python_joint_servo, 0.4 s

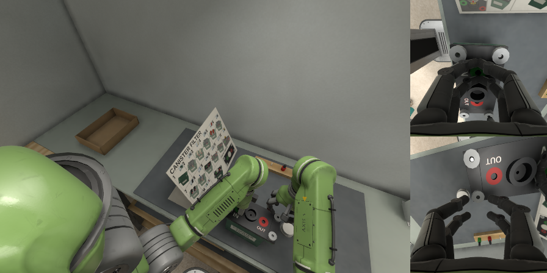R joints -16 -26 75 66 115 154 51, 434 -97 987, 0 0 -100, 17 99 0, 33, tips 19 -24 147, 18 24 147, -18 24 147, -18 -24 147. L joints -26 -31 72 71 122 145 -34, 393 48 956, 0 0 -100, 100 -3 0, 0, tips 19 2 145, 18 -7 145, -18 -3 145, -18 6 145. Torso joints 792. Base. Camera 100 36 1638, 60 31 -74, 46 -89 0
right.servo_j([-0.275, -0.454, 1.302, 1.157, 2.015, 2.679, 0.887])
right.gripper.move(0.033)
right.move_thumb(0.019, -0.024, 0.147)
right.move_index(0.018, 0.024, 0.147)
right.move_middle(-0.018, 0.024, 0.147)
right.move_ring(-0.018, -0.024, 0.147)
left.servo_j([-0.447, -0.546, 1.251, 1.236, 2.132, 2.528, -0.589])
left.gripper.move(0.000)
left.move_thumb(0.019, 0.002, 0.145)
left.move_index(0.018, -0.007, 0.145)
left.move_middle(-0.018, -0.003, 0.145)
left.move_ring(-0.018, 0.006, 0.145)
torso.move(0.792)
base.move(0.000, 0.000, 0.000)

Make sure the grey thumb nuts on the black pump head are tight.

right.servo_j([-0.324, -0.627, 1.434, 1.170, 2.068, 2.616, 0.476])
right.move_thumb(0.018, -0.025, 0.146)
right.move_middle(-0.018, 0.024, 0.146)
left.servo_j([-0.443, -0.543, 1.219, 1.249, 2.155, 2.502, -0.572])
left.move_thumb(0.018, -0.023, 0.127)
left.move_index(0.018, 0.031, 0.118)
left.move_middle(-0.018, 0.034, 0.117)
left.move_ring(-0.018, -0.031, 0.118)
